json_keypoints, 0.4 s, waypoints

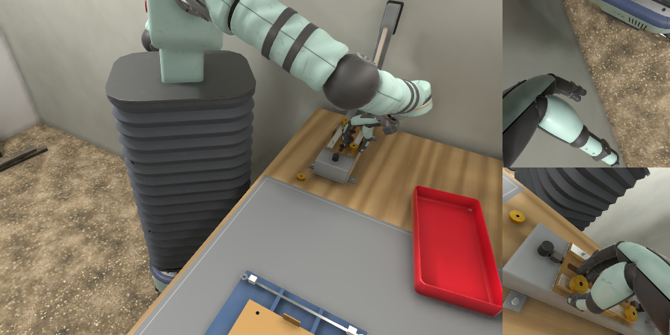R 423 -228 839, -1 -1 -100, -58 81 0, 27, tips 13 20 104, 21 59 105, 5 59 106. L -102 383 500, -68 30 -67, -70 0 71, 81, tips 13 10 103, 18 -89 104, 3 -89 105. Base. Camera -2 -906 1366, 15 75 -64, 98 -17 3
{"right": {"points": [423.4, -226.8, 958.7, 436.1, -246.7, 838.7, 409.1, -208.7, 838.6], "thumb": [12.5, 19.8, 104.3], "index": [20.7, 58.7, 105.4], "middle": [4.8, 59.1, 105.6]}, "left": {"points": [-20.2, 346.8, 580.2, -137.3, 382.6, 536.2, -66.9, 383.1, 464.3], "thumb": [12.7, 10.3, 103.3], "index": [17.8, -89.0, 104.3], "middle": [3.4, -89.5, 105.3]}, "base": [0.0, 0.0, 0.000]}

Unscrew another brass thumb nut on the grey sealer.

{"right": {"points": [422.7, -229.0, 957.5, 415.3, -252.8, 837.7, 428.4, -206.7, 837.3], "thumb": [12.9, 18.9, 104.4], "index": [19.7, 59.1, 105.4], "middle": [4.7, 59.3, 105.7]}, "left": {"points": [-20.5, 346.7, 580.3, -137.6, 382.5, 536.2, -67.1, 383.0, 464.4]}, "base": [0.1, 0.0, 0.000]}
